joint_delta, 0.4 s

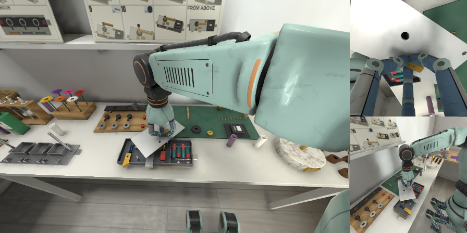R joints -42 5 91 -9 75 88, 375 275 100, -2 -1 -100, 71 -71 -1, 7, tips 0 -8 144, 10 4 145, -13 6 146. Torso joints 22. Base. Head 3 45. Camera 103 214 468, 70 3 -71, 5 -100 0

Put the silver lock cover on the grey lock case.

R446501519507500828507t500510494i467494476m533489476 B500500500
